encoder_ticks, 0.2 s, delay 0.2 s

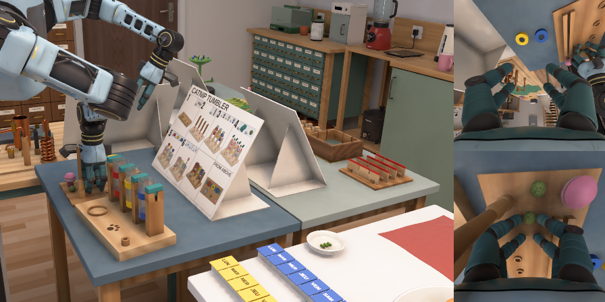R joints 61 -13 -118 86 63 -70 2, 208 121 25, -2 -1 -100, -33 95 0, 20, tips 18 -18 131, 19 19 131, -19 14 132, -19 -14 131. L joints 98 69 -116 106 -76 97 -57, 332 337 221, -50 3 -87, -5 -100 0, 50, tips 18 33 131, 19 -33 131, -19 -33 131, -19 33 131. Torso joints 795. Base. Camera 361 -1252 661, 16 92 -36, 99 -16 4
2739,1897,704,3023,2762,1256,2070,20,18,-18,131,19,19,131,-19,14,132,-19,-14,131,3164,2829,734,3259,1186,3153,1397,50,18,33,131,19,-33,131,-19,-33,131,-19,33,131,795,0,0,2048

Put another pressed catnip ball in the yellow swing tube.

2739,1897,703,3023,2762,1256,2070,0,18,-6,127,19,1,125,-19,1,125,-19,-2,125,3164,2829,734,3259,1186,3153,1397,50,18,33,130,19,-33,130,-19,-33,131,-19,33,131,795,0,0,2048
